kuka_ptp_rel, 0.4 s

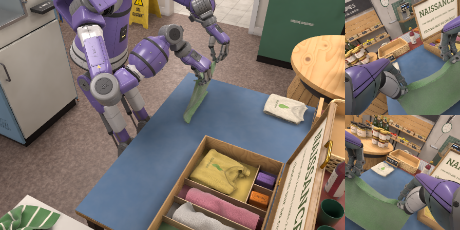R joints 60 39 -48 129 36 -90 63, 443 -75 1015, 0 19 -98, 100 7 1, 0, tips 18 43 122, 22 60 126, 4 56 125, -12 52 121. L joints 62 44 -50 130 38 -87 65, 443 88 1015, 0 -19 -98, -100 7 -1, 0, tips 17 -42 123, 21 -57 126, 4 -56 125, -12 -51 122. Torso joints 489. Base. Camera 787 -1004 1699, -33 67 -66, 89 45 0

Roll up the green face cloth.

R: PTP_REL {A1 -1.07, A2 -0.98, A3 -1.75, A4 -5.69, A5 -3.27, A6 5.27, A7 -2.64}
L: PTP_REL {A1 -1.14, A2 -1.42, A3 -1.81, A4 -5.82, A5 -3.55, A6 4.85, A7 -2.69}
